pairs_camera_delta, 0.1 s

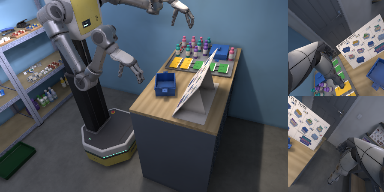R -64 -96 1008, 10 78 62, 88 22 -42, 104, tips 9 -10 133, 25 112 135, 7 113 135, -11 113 131. L 236 -447 1298, 10 78 62, -88 -22 42, 104, tips 9 10 133, 25 -112 135, 6 -113 135, -11 -113 131. Base. Camera 1700, -11 -78 -62

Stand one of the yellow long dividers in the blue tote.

R: position x=+0 y=+0 z=+0 | L: position x=+0 y=+0 z=+0 | base forward=+9 left=+43 turn_left=-4.2
